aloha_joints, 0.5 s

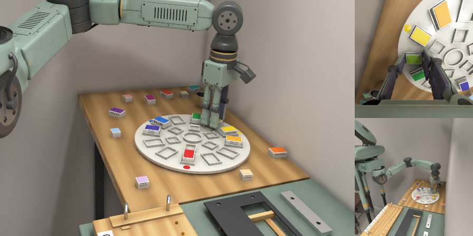R joints -63 104 88 94 76 90 28, 744 134 39, 1 -1 -100, -86 -50 0, 40. Torso joints 566. Camera 291 -616 438, 38 82 -43, 92 -38 8
[-1.097, 1.817, 1.542, 1.640, 1.323, 1.569, 0.497, 0.34, 0.566]

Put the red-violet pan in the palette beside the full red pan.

[-1.183, 1.838, 1.488, 1.644, 1.296, 1.619, 0.668, 0.30, 0.565]
